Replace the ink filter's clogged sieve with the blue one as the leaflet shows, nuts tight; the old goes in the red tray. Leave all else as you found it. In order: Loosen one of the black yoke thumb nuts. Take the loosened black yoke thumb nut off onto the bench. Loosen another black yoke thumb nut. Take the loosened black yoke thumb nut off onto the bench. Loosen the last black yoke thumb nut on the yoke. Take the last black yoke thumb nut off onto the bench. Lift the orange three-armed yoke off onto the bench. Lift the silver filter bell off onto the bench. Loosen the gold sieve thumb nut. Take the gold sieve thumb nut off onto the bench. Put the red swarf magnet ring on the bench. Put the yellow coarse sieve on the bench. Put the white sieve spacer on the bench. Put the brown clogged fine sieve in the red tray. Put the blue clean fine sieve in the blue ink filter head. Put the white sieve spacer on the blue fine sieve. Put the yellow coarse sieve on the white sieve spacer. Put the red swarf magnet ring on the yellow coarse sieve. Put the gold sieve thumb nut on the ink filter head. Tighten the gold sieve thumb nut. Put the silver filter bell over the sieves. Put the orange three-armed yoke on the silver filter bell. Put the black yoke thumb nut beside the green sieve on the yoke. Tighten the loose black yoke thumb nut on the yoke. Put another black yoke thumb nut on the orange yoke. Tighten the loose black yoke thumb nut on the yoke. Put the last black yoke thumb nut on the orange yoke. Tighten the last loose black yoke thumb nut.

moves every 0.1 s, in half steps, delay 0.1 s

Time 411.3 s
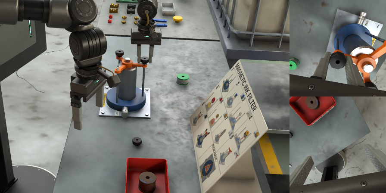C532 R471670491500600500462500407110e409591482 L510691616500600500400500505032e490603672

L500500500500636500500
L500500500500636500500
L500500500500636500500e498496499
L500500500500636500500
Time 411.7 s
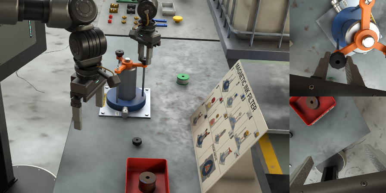C532 R471671491500600500462500407110e409591482 L510691616500600500442500581032e489600671

L499500502500636500500
L499500502500636500500e502502501
L499500502500636500500
L499500502500636500500
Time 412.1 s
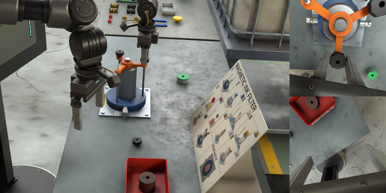C532 R471671491500600500462500408110e409591482 L510691616500600500528500596032e489600671

L499500502500636500500e500502500
L499500502500636500500
L499500502500636500500
L499500502500636500500e502502501
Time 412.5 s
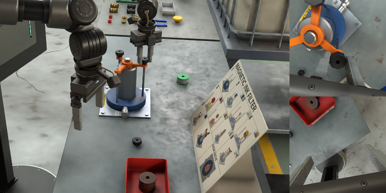C532 R471671491500600500462500408110e409591482 L510691616500600500592500538032e489600671

L499500502500636500500
L500500500500634500500
L500500500500636500500e500502500
L500500500500636500500
